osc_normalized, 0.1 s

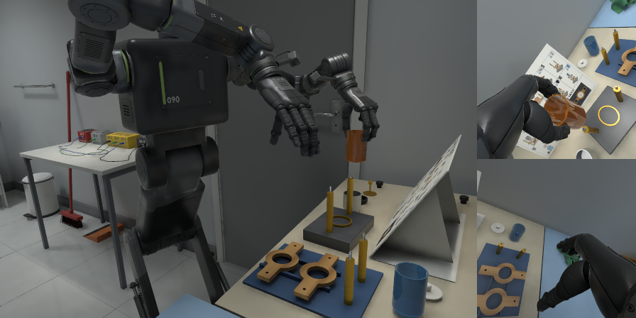R 433 55 346, 0 0 -100, 100 0 0, 96, tips 15 -12 123, 21 106 124, 4 106 125, -13 107 122, -28 104 102. L 331 406 295, -1 1 -100, -99 10 1, 52, tips 15 -12 124, 24 -80 125, 6 -80 125, -10 -42 56, -22 -42 51. Base. Camera 924 -410 503, -80 54 -27, 57 82 -5

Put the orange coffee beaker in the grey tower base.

[0.000, 0.000, 0.000, 0.000, 0.000, 0.000, -1.00, 0.000, 0.000, 0.000, 0.000, 0.000, 0.000, 0.000, 0.000, 0.000, 0.000, 0.000, 0.000, 0.000, 0.000, 0.000, -0.006, -0.075, -0.115, 0.000, -0.005, -0.088, 0.21, 0.000, 0.000, 0.000, 0.000, 0.000, 0.000, 0.000, 0.000, 0.000, 0.000, 0.000, 0.000, 0.000, 0.000, 0.000, 0.000, 0.000, 0.000]
